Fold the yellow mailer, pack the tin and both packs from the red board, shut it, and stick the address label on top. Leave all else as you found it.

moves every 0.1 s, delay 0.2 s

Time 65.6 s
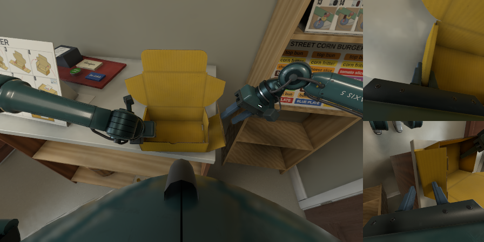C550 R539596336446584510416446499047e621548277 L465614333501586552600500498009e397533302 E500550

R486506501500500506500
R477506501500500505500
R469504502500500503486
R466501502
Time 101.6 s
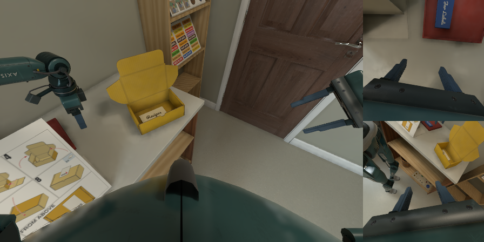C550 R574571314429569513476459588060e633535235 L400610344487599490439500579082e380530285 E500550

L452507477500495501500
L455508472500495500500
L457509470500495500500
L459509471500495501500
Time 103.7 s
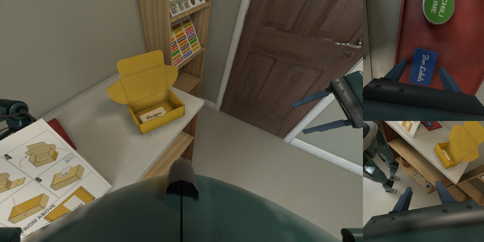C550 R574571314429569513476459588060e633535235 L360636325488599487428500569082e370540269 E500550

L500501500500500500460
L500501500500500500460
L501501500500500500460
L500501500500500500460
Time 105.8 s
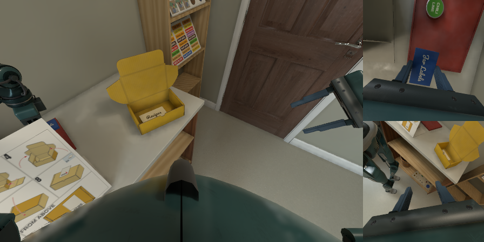C550 R574570314429569513476459588060e633535235 L373610334488599488432500573054e370532268 E500550

L547500519500505500500
L549500511500505500500
L550501503500505500500
L550502497501504500500
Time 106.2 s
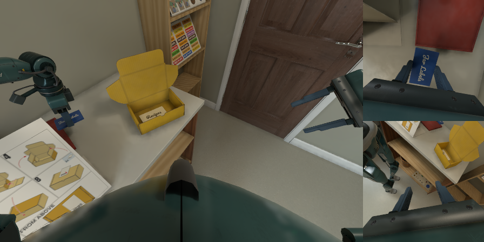C550 R574570314429569513476459588060e633535235 L393609344486598489437500578054e377531281 E500550

L550502495500504499500e512496514
L551502496500504499500e517495519
L550502501500503500500
L549502508500503500500
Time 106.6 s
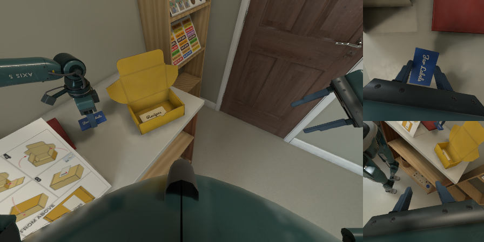C550 R574570314429569513476459588060e633535235 L415610343486599490442500582054e383530288 E500550

L547502517
L544503525500502500500
L541503529
L540503531
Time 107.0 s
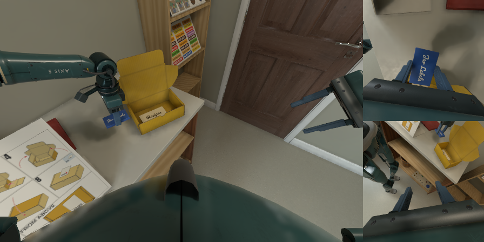C550 R574571314429569513476459588060e633535235 L436612348485598490445500584054e394530299 E500550

L540503532
L540503532501501499500
L539502532
L530502525501501500500
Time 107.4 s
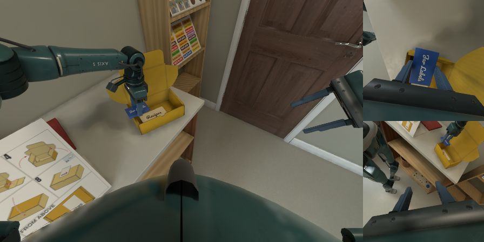C550 R574570314429569513476459588060e633535235 L454613361485598490446500584054e414535310 E500550

L514501512
L502500503
hold
hold
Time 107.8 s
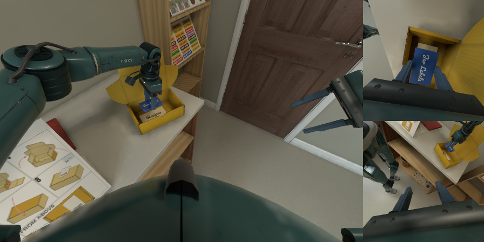C550 R574571314429569513476459588060e633535235 L464614369485598491447500585054e431539314 E500550

hold
L500518500
L499536500
L500543500
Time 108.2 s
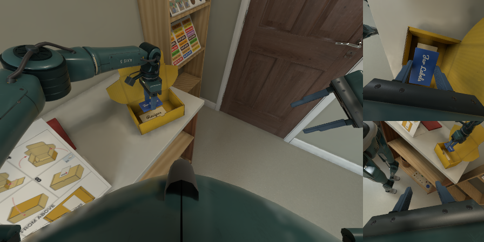C550 R574571314429569513476459588060e633535235 L464614369486599491447500585054e431539314 E500550

L500538501
L500527500
L500516500500500500513
L500507500
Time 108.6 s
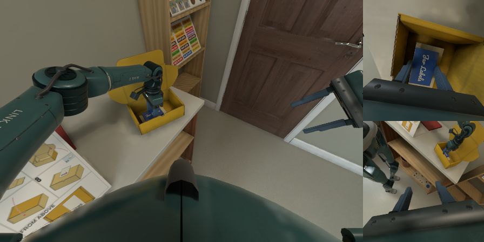C550 R574570314429569513476459588060e633535235 L464632369485599491447500585054e436549314 E500550

hold
hold
hold
L500500501
hold
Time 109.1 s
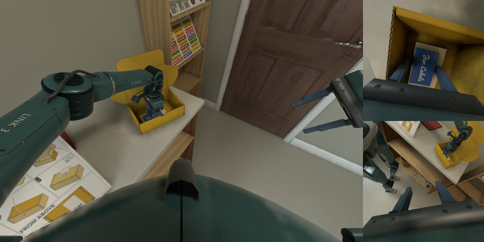C550 R574570314429569513476459588060e633535235 L464634369485598491447500585067e438552313 E500550

hold
hold
L500481500
L500462500
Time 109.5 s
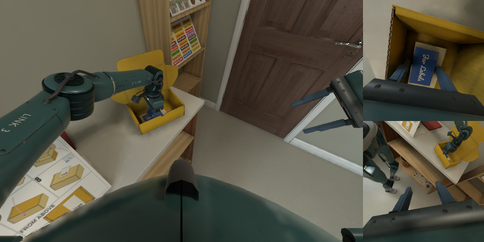C550 R574570314429569513476459588060e633535235 L464635369485598491447500585067e439552313 E500550

L499453499
L497457496
L483473486e467475496
L467489474499499500503e451479491
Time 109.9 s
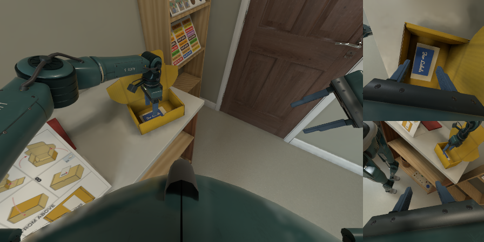C550 R574570314429569513476459588060e633535235 L464621369485599491447500585067e433544314 E500550

L458496468499498500500
L457496467499498501500
L458496467499498501500
L458496468499498501503
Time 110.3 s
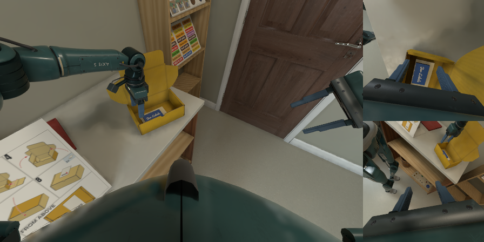C550 R574571314429569513476459588060e633535235 L452614360485598491446500584070e415535310 E500550

L455497472499497500500
L453497477499496500500
L451498485499494501500
L449498494499493501504
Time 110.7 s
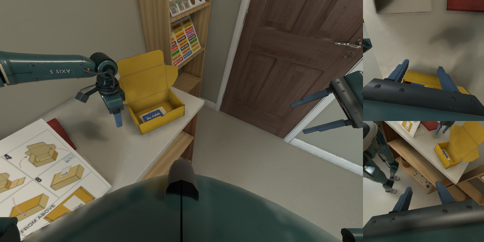C550 R574571314429569513476459588060e633535235 L431611346485598490443500582073e395531300 E500550

L448498501500492500500e481499480
L448498504500491500500e486498484
L448498504500491500500
L449498502500491500503
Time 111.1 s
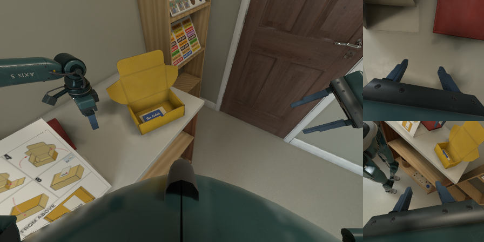C550 R574571314429569513476459588060e633535235 L408610343486598488434500575077e383530289 E500550

L449499496500491500500
L450499489500491500500
L451499482500491501500
L453500477500492501500
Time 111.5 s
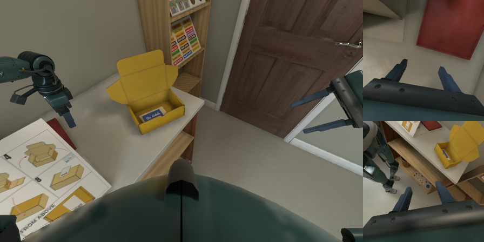C550 R574571314429569513476459588060e633535235 L386610343488598486424501565080e378531282 E500550

L456501473500493500500
L458502471500494500503
L461505467500495500500
L463507464500495500500
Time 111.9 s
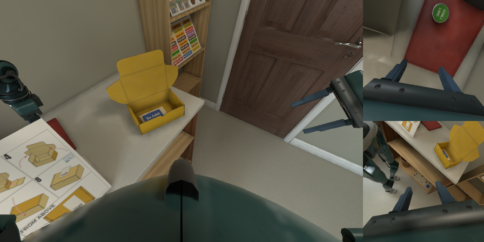C550 R574571314429569513476459588060e633535235 L366610332490598484417500556080e371533271 E500550

L466508462500496501500
L468509460500496501500
L468510459500497500500
L470509462500497500500
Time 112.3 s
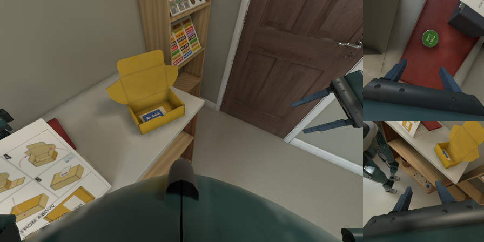C550 R574571314429569513476459588060e633535235 L350613316491598484413500550083e366535256 E500550

L482505478
L495502493
L500500500
hold
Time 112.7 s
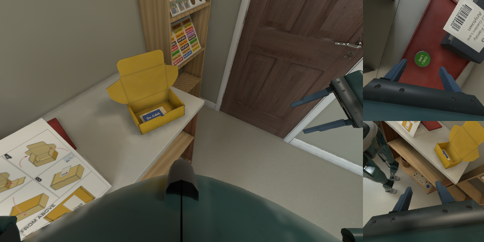C550 R574570314429569513476459588060e633535235 L340616304491598484412500547083e364537244 E500550

L500503500
L500517499
L499532498
L499539498
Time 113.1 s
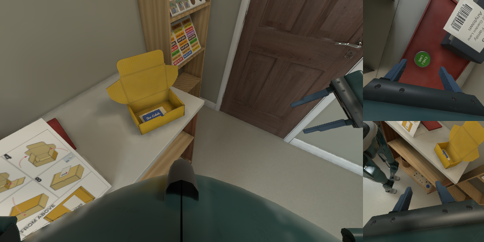C550 R574571314429569513476459588060e633535235 L340617304491598484412500547083e364537244 E500550

L499538498
L500528499
L500518499
L500509500
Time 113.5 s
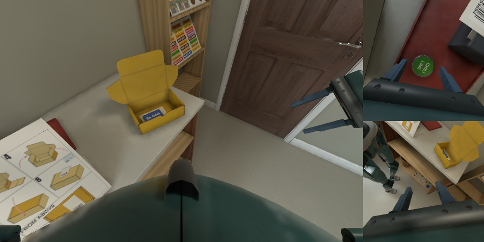C550 R574571314429569513476459588060e633535235 L339633302491598483412500547083e365539250 E500550

hold
hold
L500502500500500500460
L500502500500500500460
L500502500500500500460
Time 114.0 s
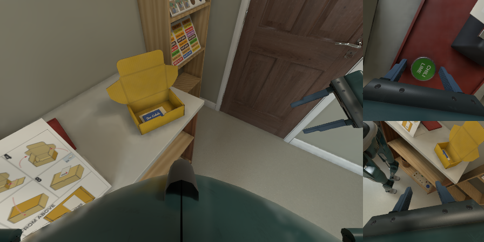C550 R574571314429569513476459588060e633535235 L339636302491598483412500547083e365540253 E500550

L499502500500500500460
L499502500500500500460
L500502500500500500460
L500502500500500500490
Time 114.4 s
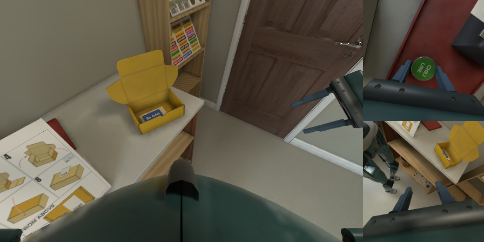C550 R574571314429569513476459588060e633535235 L339636302492598483412500547057e365540253 E500550

L500502500500500500490
L500502500500500500490
hold
L500500500
L500492499
L500480499
L500463500
L502452502
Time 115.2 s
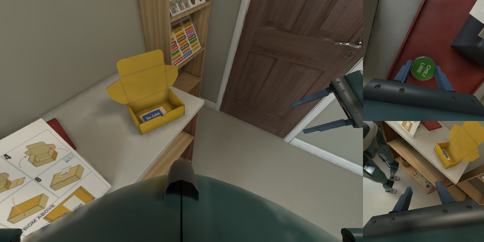C550 R574571314429569513476459588060e633535235 L339635302492598483412500547056e365539252 E500550

L509453511499501500500
L517461522499502500500
L526475534499502500500
L531488541500503500500
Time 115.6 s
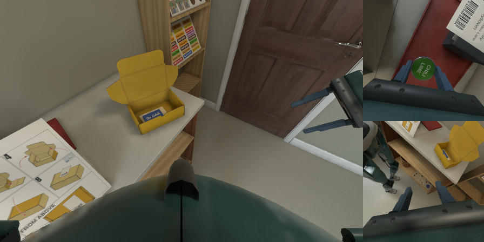C550 R574570314429569513476459588060e633535235 L341617304491598484412500547056e364537245 E500550

L533496543500504500500
Re500501500 L534498541500504500500e511494539
L537498538500504500500
L540497536501505500500
